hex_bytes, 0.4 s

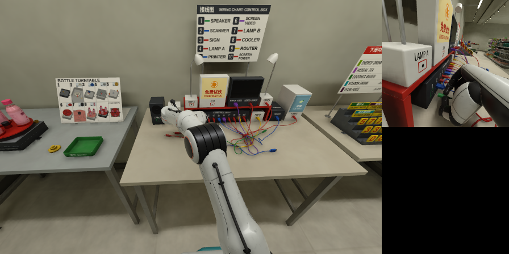R 59 591 824, 17 83 53, 97 -23 5, 0, tips 24 53 155, 26 78 157, 10 64 91, -14 60 81, -31 59 74. Base. Head -3 37. Camera 622, 0 60 80, 100 0 0

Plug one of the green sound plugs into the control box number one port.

85B7FE83A7ED7F781DFF58008008008008008008008007F380B80C7F980080D804800800800800800
